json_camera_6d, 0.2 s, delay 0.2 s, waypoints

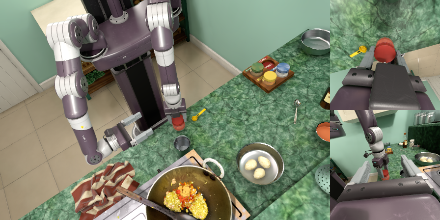R -83 54 997, 84 -51 20, 52 64 -57, 86. L 60 43 1181, 17 59 79, -98 14 10, 57. Base. Camera 1050, -16 -58 -80
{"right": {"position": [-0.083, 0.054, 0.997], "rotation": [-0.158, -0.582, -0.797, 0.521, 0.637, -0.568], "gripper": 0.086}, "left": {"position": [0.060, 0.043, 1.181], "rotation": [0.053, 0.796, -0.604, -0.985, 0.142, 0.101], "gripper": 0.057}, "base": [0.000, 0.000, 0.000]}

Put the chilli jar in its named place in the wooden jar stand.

{"right": {"position": [-0.083, 0.053, 0.998], "rotation": [-0.158, -0.584, -0.796, 0.524, 0.633, -0.569], "gripper": 0.086}, "left": {"position": [0.122, -0.016, 1.166], "rotation": [0.236, 0.760, -0.605, -0.958, 0.288, -0.011], "gripper": 0.047}, "base": [0.000, 0.000, 0.000]}
